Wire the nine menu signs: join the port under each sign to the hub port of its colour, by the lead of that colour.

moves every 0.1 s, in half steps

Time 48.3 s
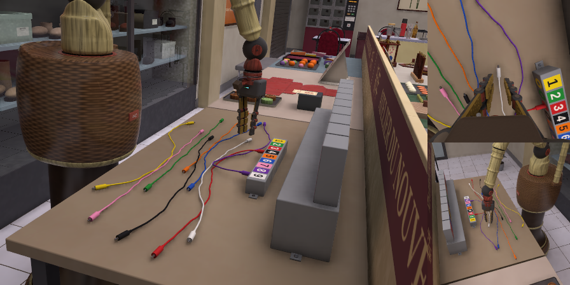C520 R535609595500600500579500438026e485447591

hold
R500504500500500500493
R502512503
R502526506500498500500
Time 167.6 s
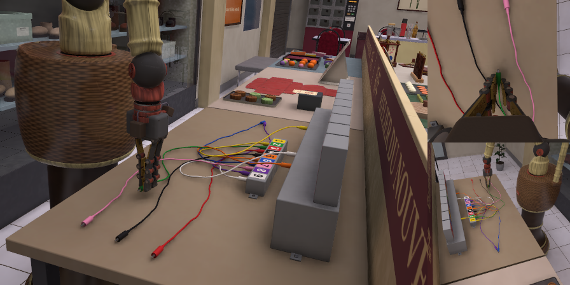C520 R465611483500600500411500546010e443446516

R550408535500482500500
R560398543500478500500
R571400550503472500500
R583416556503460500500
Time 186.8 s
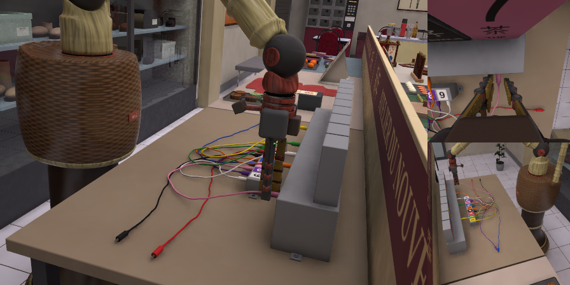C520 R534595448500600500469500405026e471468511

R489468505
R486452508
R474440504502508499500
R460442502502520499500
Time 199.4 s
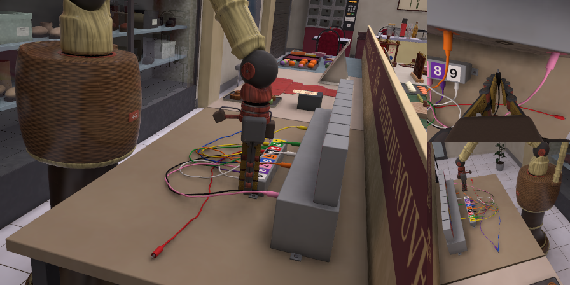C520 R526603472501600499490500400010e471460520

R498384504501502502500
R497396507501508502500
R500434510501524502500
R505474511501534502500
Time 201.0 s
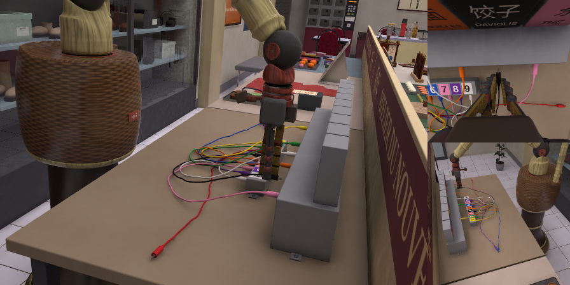C520 R537595470500600500469500405010e473459522

R513496498
R512494496
R512496496
R512496499
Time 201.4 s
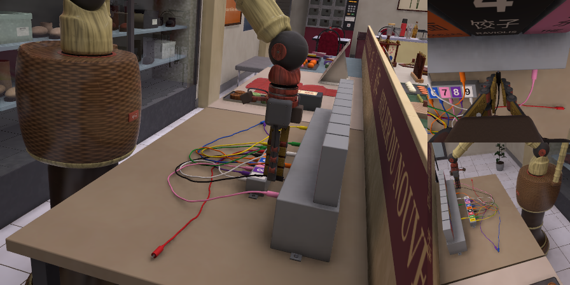C520 R540595469500600500469500405010e475461522

R513494498
R519492496
R525492494
R533490491
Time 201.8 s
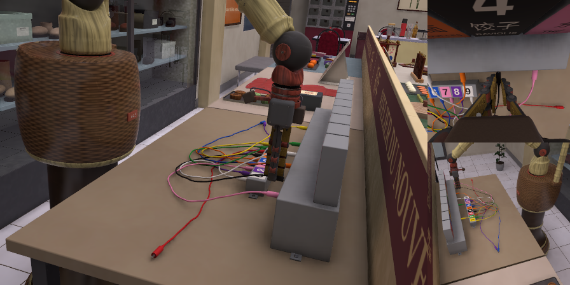C520 R541595469498600501469500405010e476463521

R541488488
R539488489
R533486491
R529486492
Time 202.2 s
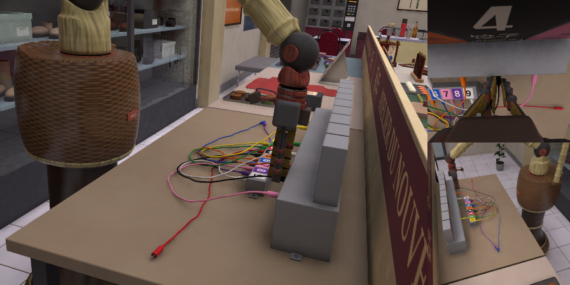C520 R542595468496600502469501405010e478467521

R518488497
R507492500
R500492503
R494494505
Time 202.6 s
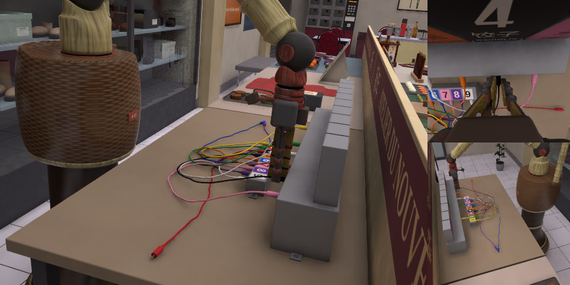C520 R542596468499600500469500405010e477464521

hold
R495492506
R495492506
hold
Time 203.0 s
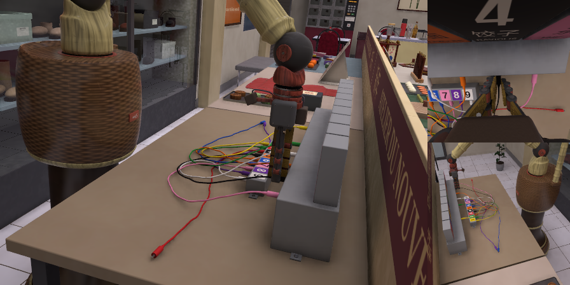C520 R542596468500600500469500405010e476462522

R495494504
hold
R495494504
hold
R495494504500500500516
hold
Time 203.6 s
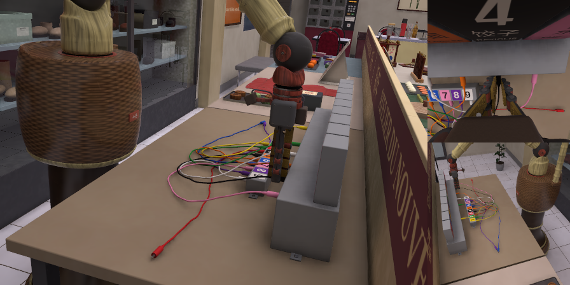C520 R542596468500600500469500405010e476462522

hold
hold
hold
hold
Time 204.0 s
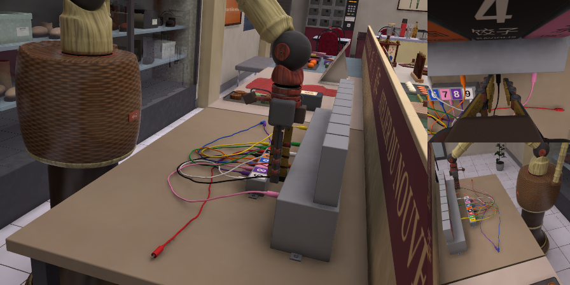C520 R541595468500600500469500405026e476462522

hold
hold
hold
R496490505
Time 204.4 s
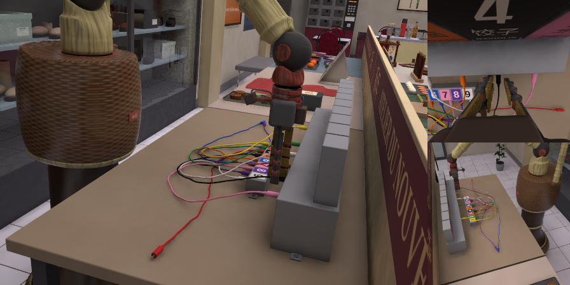C520 R542595468500600500469500405026e476462522

R495484506
R490464507
R485446506500502500500
R474438494500512500500
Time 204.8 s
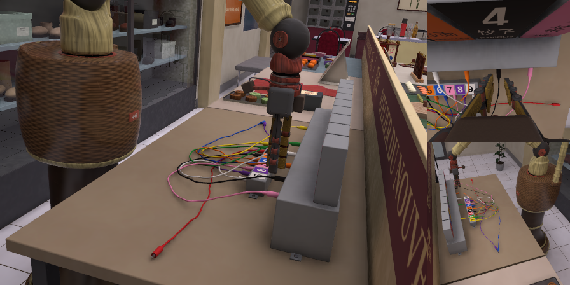C520 R540588469500600500468500405026e473456523

R458450483500526500500
R443470465500544500500
R433490452500556500500
R425502443501564502500
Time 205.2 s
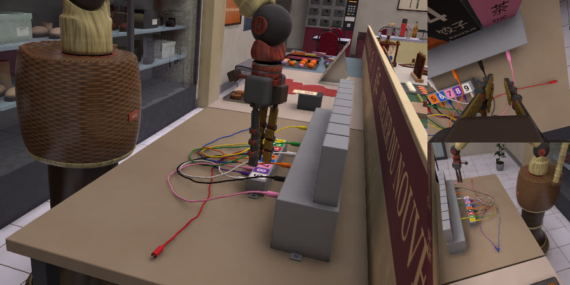C520 R527583461500600500438500422026e466450520

R422504440501570502500
R420504440500572500500
R417508439500570500500
R414516436500570500500
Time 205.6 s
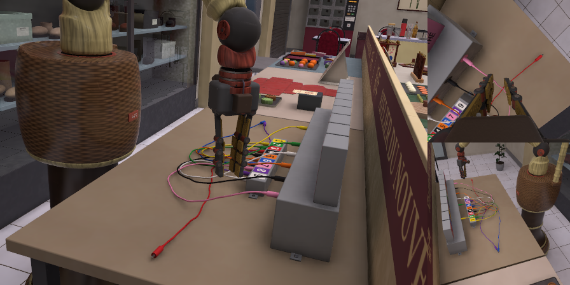C520 R510585447500600501407501463026e458450513

R412524433498570501500
R409534432498570501500
R408542431498568501500
R413550434498562501500
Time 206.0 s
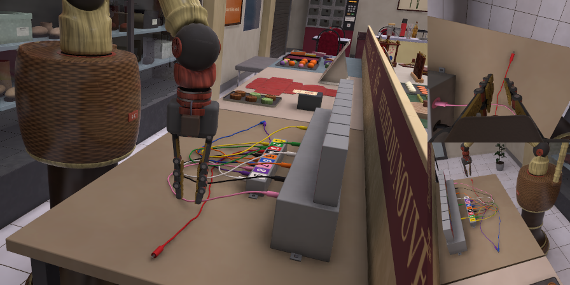C520 R491594432500600501401500514026e449456503

R422556443498556501500
R446560463498540501500
R472560481497520500500
R492544496497506500500
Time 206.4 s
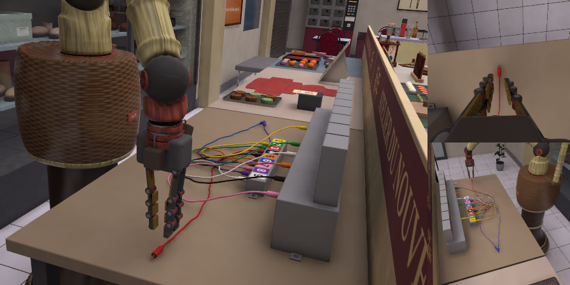C520 R481607424500600501407500538026e445466495

R498522501
R500504503
R497498502500500500500
hold
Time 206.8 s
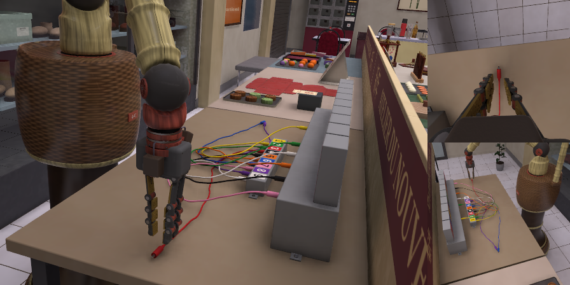C520 R481609424500600500407500538026e445469494

hold
R500502503500500500493
R498510504
R495526504499502498500
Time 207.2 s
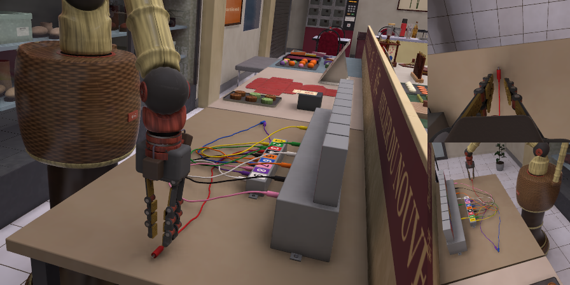C520 R481611424500600500407500538026e445470494

R496536501
R497532502500502500500
R498518501
R498506504498500501475
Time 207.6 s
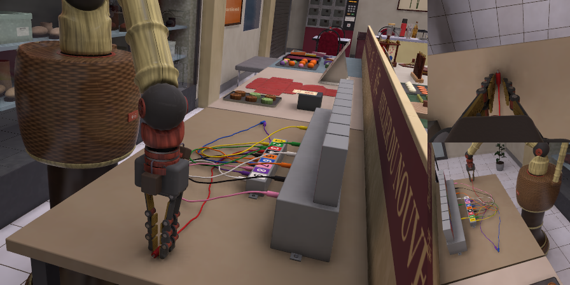C520 R480618424500600501408500539018e445475492

hold
R500496503
hold
hold
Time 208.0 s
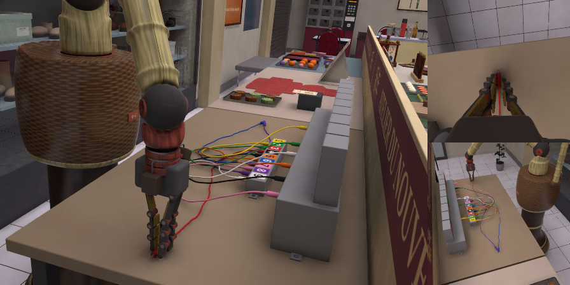C520 R480618424500600500408500539010e446476492

hold
R498492504
R495486511
R492468523
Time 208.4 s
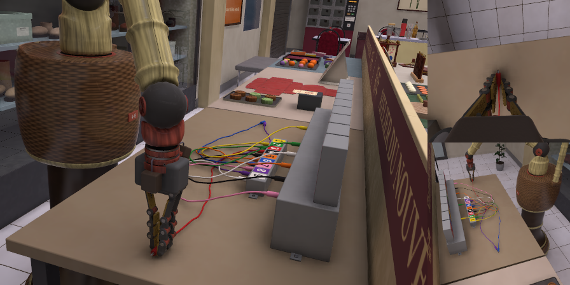C520 R480617425500600500408500539010e445474493

R486450539
R477432564500498500500
R467430588502496499500
R462446608502492499500
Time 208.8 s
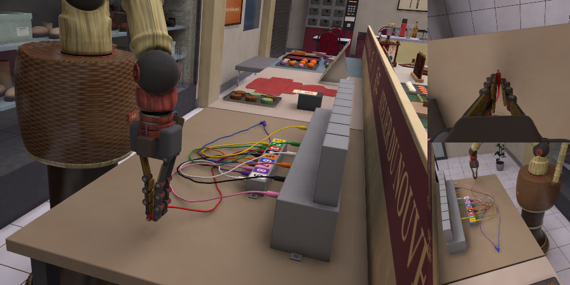C520 R475604440501600499407501537010e442457500

R457468622503490500500
R455484629502488503500
R455488629501486502500
R457492632503484500500
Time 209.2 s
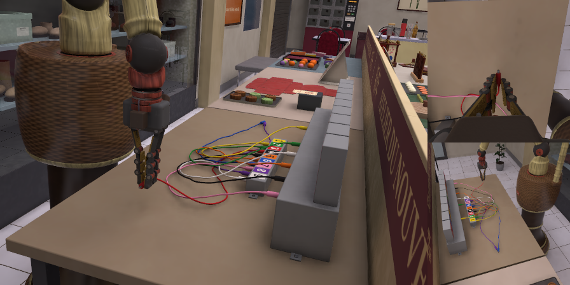C520 R466601467501600499404501528010e439442513

R460492632503484500500
R465492633503484500500
R474492635501482502500
R485492637501480502500
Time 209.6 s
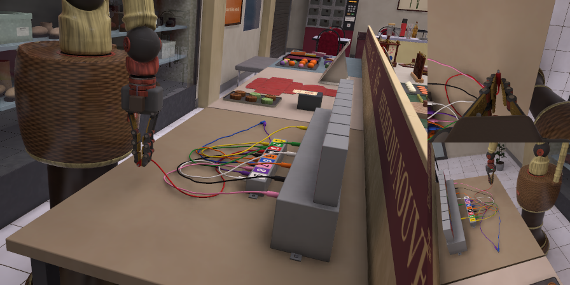C520 R459600495500600499401500516010e437433525

R495494637503478500500
R507494636503476500500
R514496635503474500500
R525496635502472499500
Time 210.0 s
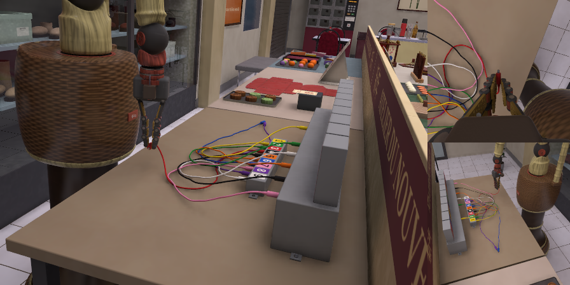C520 R461599523500600499400500498010e442429540

R533498634502472499500
R540498631503472500500
R543498632503470500500
R543498632502470499500
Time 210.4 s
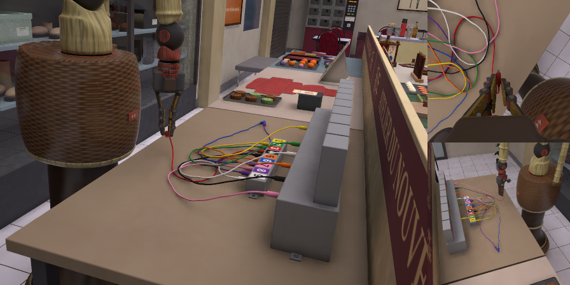C520 R470599551499600499403499476010e451427558

R543496632503470498500
R543496632504470499500
R546498629503472500500
R560496624502472499500
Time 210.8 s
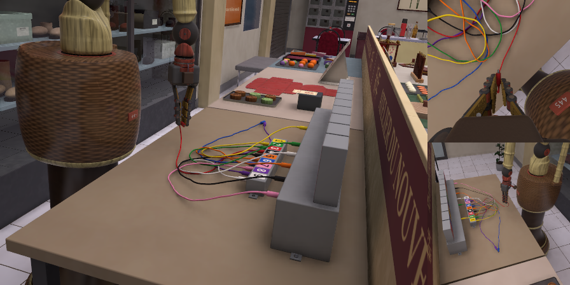C520 R480599578500600498410499456010e457427578

R570492617502470499500
R581490609504468499500
R592490601504468499500
R605488587504468499500
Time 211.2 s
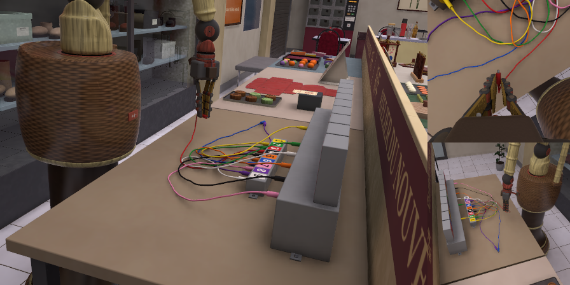C520 R497598600500600499423499436010e462429594

R615484575503468500500
R625480560502470499500
R628480548502472499500
R629480535503472498500
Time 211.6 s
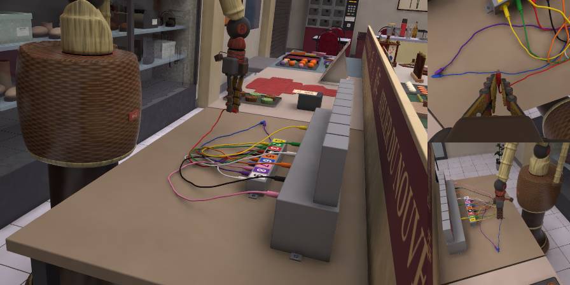C520 R524594612499600499439499421010e470434600

R629478528502474499500
R630478523500474497500
R630478523500474497500
R630480523500474497500
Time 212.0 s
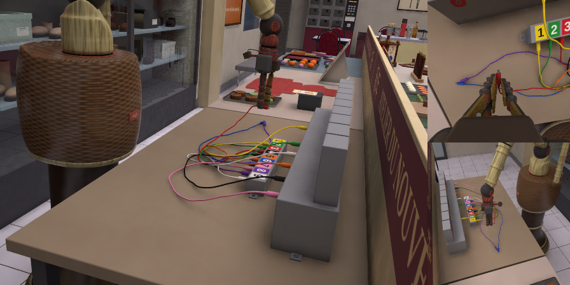C520 R552591618499600500455499411010e481442602

R630482520500476497500
R623496510500480497500
R615510499500486497500
R591522489502492496500
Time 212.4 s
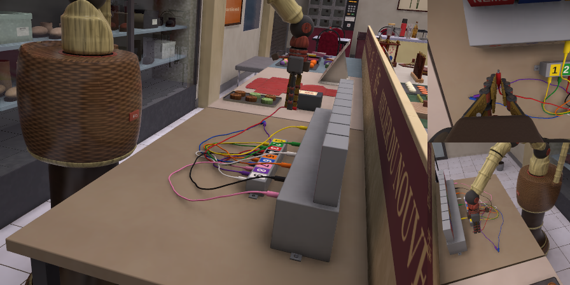C520 R578592619499600499468499405010e493457603

R564522486502496496500
R533516488
R513504493
R500498497
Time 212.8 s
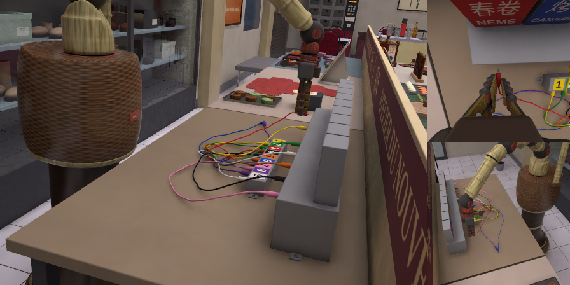C520 R585595617500600500469500405010e498466602

hold
R497498500
hold
hold
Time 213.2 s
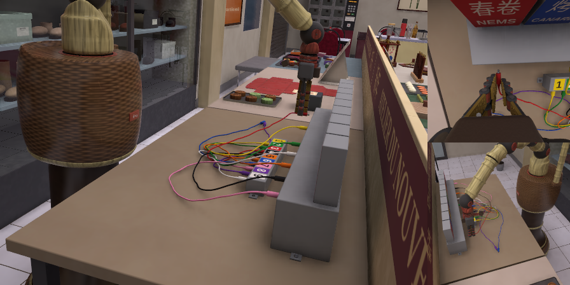C520 R585596617500600500469500405010e498466602

hold
R496494498
R495494496
hold
hold
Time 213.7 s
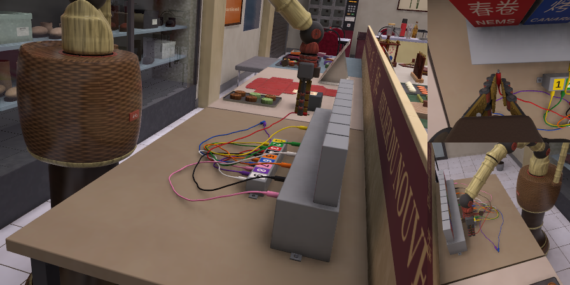C520 R585595617500600500469500405010e498466602

hold
R503496498
R508494494
R510494493
R510496493
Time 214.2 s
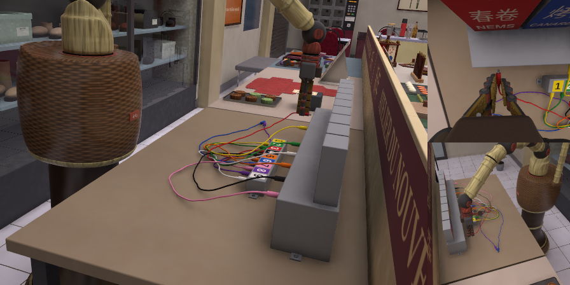C520 R587595616500600500469500405010e499467601

R511496495
R511496495
R511494495
R513494493
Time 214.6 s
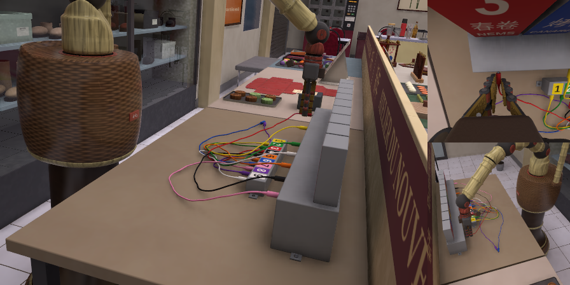C520 R589595616499600500469500405010e500470601

R519492492
R525490490
R531488488
R535486487
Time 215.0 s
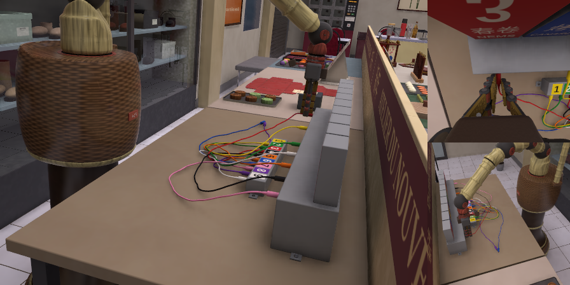C520 R590595615497600501469499405010e502474600

R533486488499500491500
hold
R514488495
R503490498
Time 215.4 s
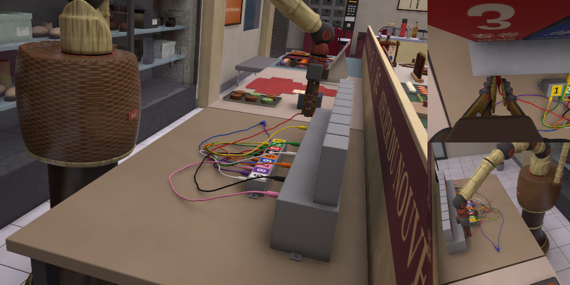C520 R591595615497600501469500405010e503475600

R494492499
R488492501
R488492501
hold
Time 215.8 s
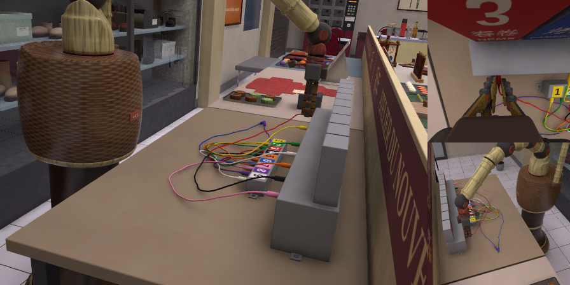C520 R591596615500600500469500405010e501470600

hold
R493492500
hold
hold
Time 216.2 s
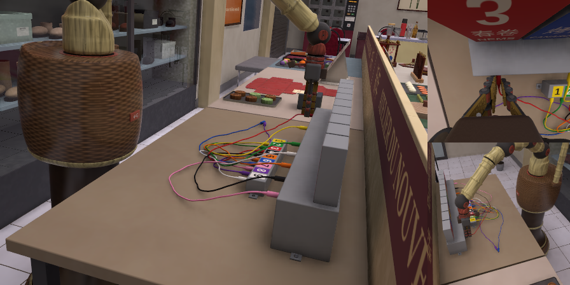C520 R591596615500600500469500405010e501470601

hold
R493492500500500500516
hold
hold
hold
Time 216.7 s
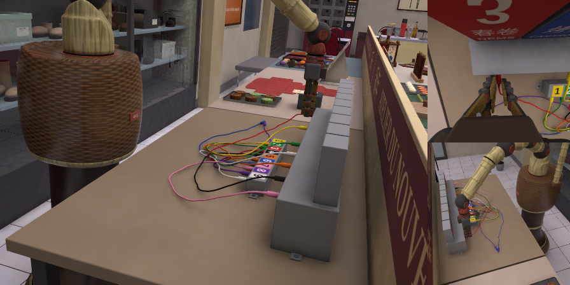C520 R591595615500600500469500405015e500470601

hold
hold
R497498500
R493492500
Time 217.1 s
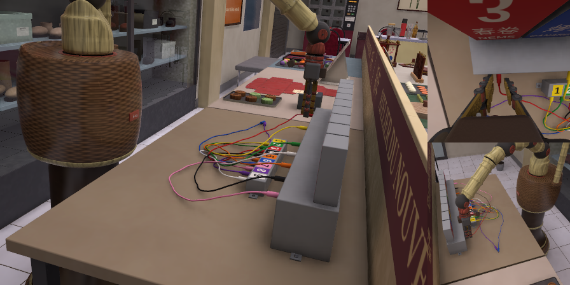C520 R590595615500600500469500405026e501470601

R490478503
R485458503
R480446507500496500500
R472446515500486500500
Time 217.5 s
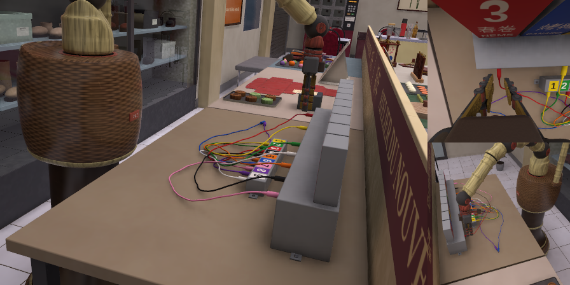C520 R588589616501600500470500405026e498463601

R464460528500474500500
R456488544500460500500
R448516557500448503500
R441528565500440503500
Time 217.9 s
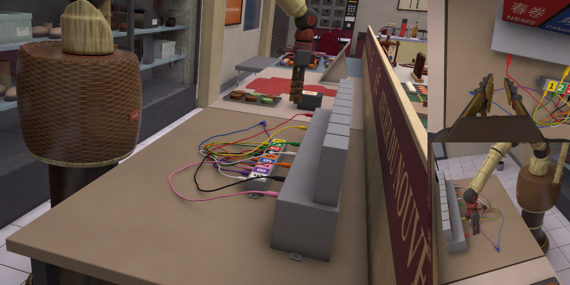C520 R579586625500600500497500400026e493457606

R439528569500436500500
R436526568500434500500
R436526568500434500500
R436528568500436500500
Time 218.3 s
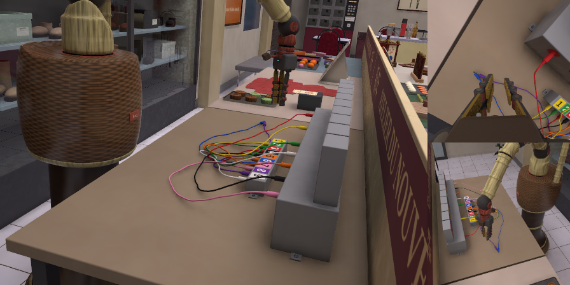C520 R567593640500600499544499410026e489456615

R439530566500438500500
R446538559501444502500
R457546546503456500500
R471554525503474500500
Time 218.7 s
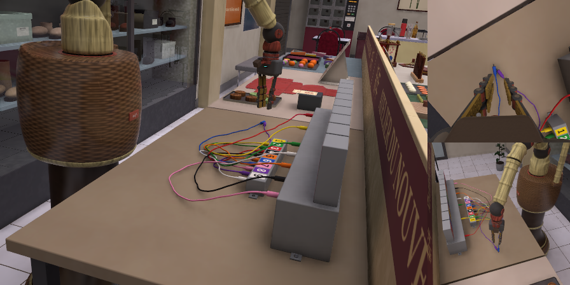C520 R556601653500600499576500435026e486458623

R487546509500488500500
R497526502
R497510500
R497498500502500499500
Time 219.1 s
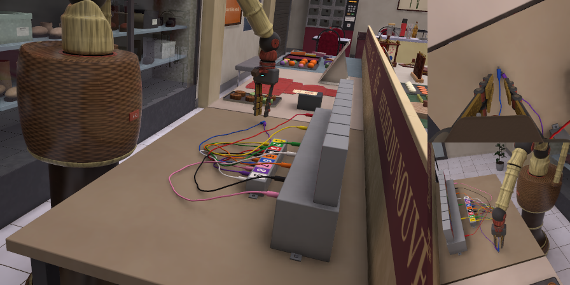C520 R555609655500600499579500439026e487463625

hold
hold
hold
hold
hold
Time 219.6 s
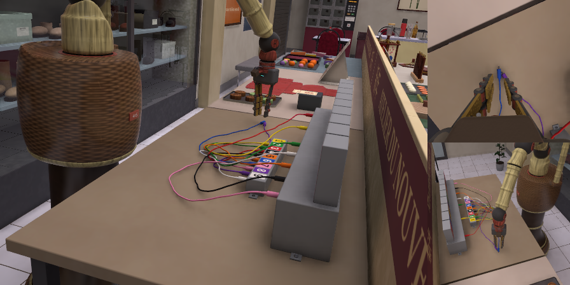C520 R554609655500600500579500439026e487463624

R498496497
R499496496
hold
hold
hold
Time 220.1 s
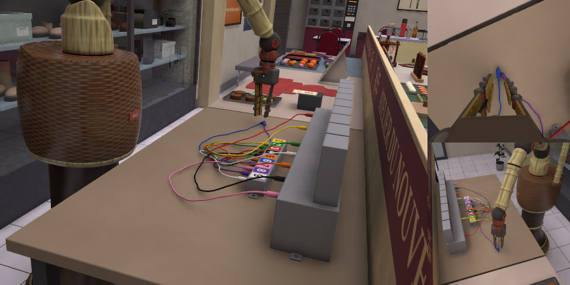C520 R555609654500600500579500439026e487463624

R493498493500500500492
R487500485
R478504469500498500500
R471508459
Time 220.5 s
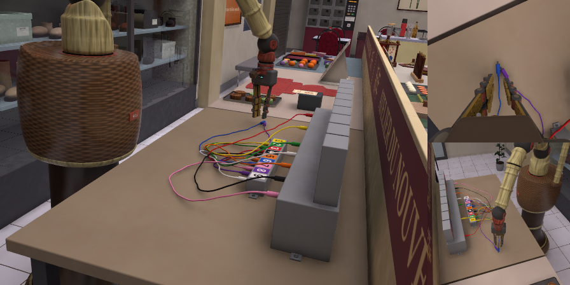C520 R552610650500600500580500440021e487462623

R473518463
R484526477
R493530493500498500500
R501526502
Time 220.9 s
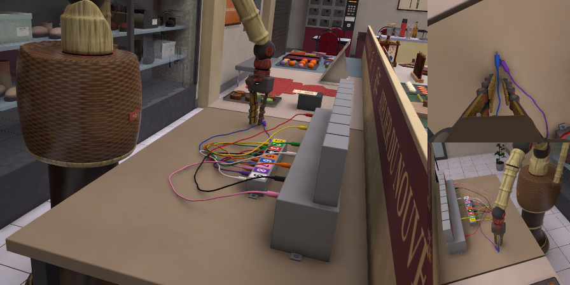C520 R549616646500600500580500440018e488464621

R508512511
R509502516
R512494521
R511496519
